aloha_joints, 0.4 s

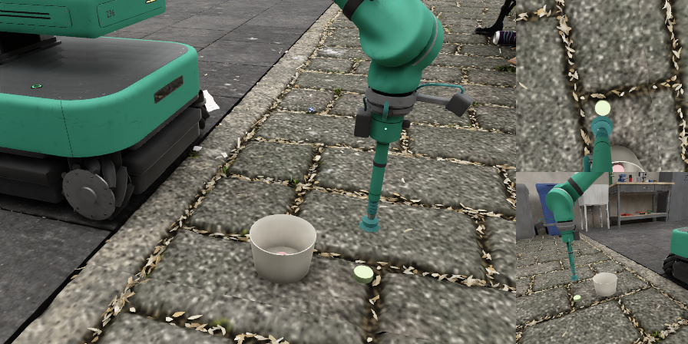R joints 19 78 10 38 -17 64 -37, 742 -239 108, -1 0 -100, 0 -100 0, 40. Torso joints 49. Camera 740 -859 545, -25 83 -49, 96 29 0
[0.337, 1.366, 0.173, 0.662, -0.304, 1.116, -0.638, 1.00, 0.049]

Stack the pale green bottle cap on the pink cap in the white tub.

[0.334, 1.404, 0.158, 0.628, -0.302, 1.115, -0.637, 1.00, 0.049]
